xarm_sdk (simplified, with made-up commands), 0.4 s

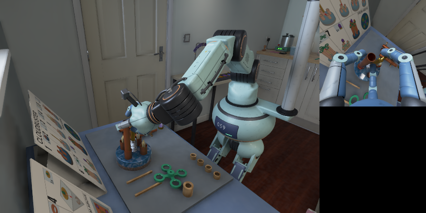R 647 13 186, 13 -83 -54, -99 -14 -4, 41, tips 0 -27 147, 27 16 147, -23 14 146. Base. Camera 896 515 509, -54 -72 -43, -80 60 1
arm.set_servo_cartesian([647.4, 13.2, 186.4, -175.8, -56.9, -85.8])
arm.set_gripper_position(244)
arm.move_thumb(0.0, -27.1, 146.8)
arm.move_index(26.9, 15.6, 147.3)
arm.move_middle(-23.0, 14.0, 146.1)
base.move(0.0, 0.0, 0.0)

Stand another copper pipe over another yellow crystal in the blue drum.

arm.set_servo_cartesian([628.5, -12.0, 235.1, -172.3, -46.9, -94.6])
arm.set_gripper_position(232)
arm.move_index(23.9, 13.6, 147.3)
arm.move_middle(-23.1, 13.8, 146.1)
